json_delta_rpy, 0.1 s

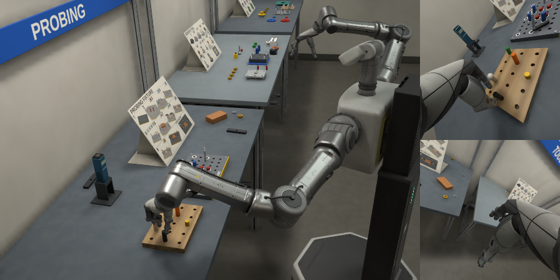R 508 -442 298, 0 0 -100, 100 0 0, 104, tips 9 -10 133, 25 112 135, 7 113 135, -11 113 131. L 437 783 82, 0 0 -100, -96 27 0, 15, tips 15 -29 134, 16 -72 135, 7 -47 80, -11 -44 71. Base. Camera -357 1549 1000, 53 -70 -48, -81 -58 -5

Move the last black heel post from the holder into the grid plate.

{"left": {"position": {"x": -0.2, "y": -1.0, "z": -5.0}}}
